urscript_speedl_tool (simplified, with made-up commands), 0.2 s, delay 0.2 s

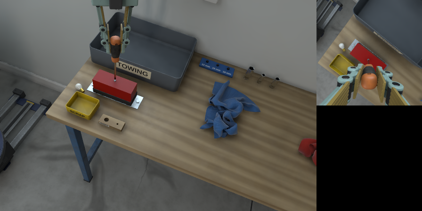R -68 564 622, 0 100 0, 99 0 17, 31. Camera 825, 10 81 57, 99 -12 0

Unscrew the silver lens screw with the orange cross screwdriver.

speedl(in_tool([-0.006, -0.001, 0.004, 0.00, -0.01, 1.35]), a=5)
rq_move(223)
